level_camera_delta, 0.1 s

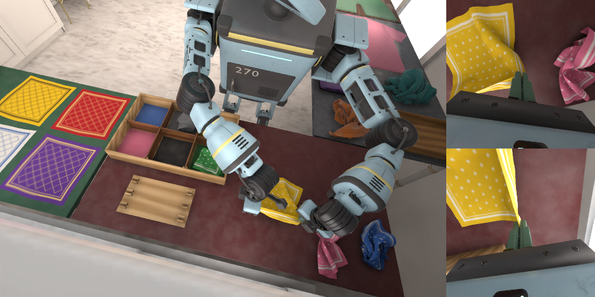R 149 709 192, 0 100 -4, -23 -4 -97, 2. L 346 714 146, 4 98 17, 68 10 -72, 2. Base. Camera 793, 7 86 51, 100 -9 0

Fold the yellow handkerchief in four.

R500500503499500500498 L501500501500501500498 B500500500
